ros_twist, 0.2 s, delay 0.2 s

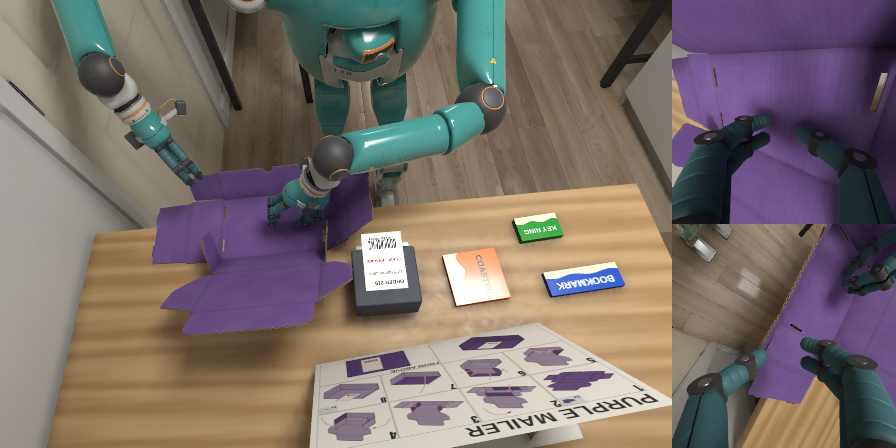R 436 -373 96, 28 34 -90, 73 54 43, 36, tips 0 -27 145, 12 26 147, -12 26 146. L 527 -172 28, 3 -48 -88, -4 88 -48, 28, tips 0 22 144, 12 -23 147, -12 -23 147. Base. Camera 921 -18 789, -45 -6 -89, 1 100 -8

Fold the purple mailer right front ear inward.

right_twist: {linear: {x: 0.043, y: 0.002, z: -0.106}, angular: {x: 0.00, y: 0.12, z: -0.12}}
right_gripper: {position: 0.036}
right_thumb: {thumb_x: 0.000, thumb_y: 0.000, thumb_z: 0.000}
right_index: {index_x: 0.000, index_y: 0.000, index_z: 0.000}
right_middle: {middle_x: 0.000, middle_y: 0.000, middle_z: 0.000}
left_twist: {linear: {x: 0.000, y: 0.000, z: 0.000}, angular: {x: 0.00, y: 0.00, z: 0.00}}
left_gripper: {position: 0.048}
left_thumb: {thumb_x: 0.000, thumb_y: 0.000, thumb_z: 0.000}
left_index: {index_x: 0.000, index_y: 0.000, index_z: 0.000}
left_middle: {middle_x: 0.000, middle_y: 0.000, middle_z: 0.000}
cmd_vel: {linear: {x: 0.000, y: 0.000}, angular: {z: 0.00}}
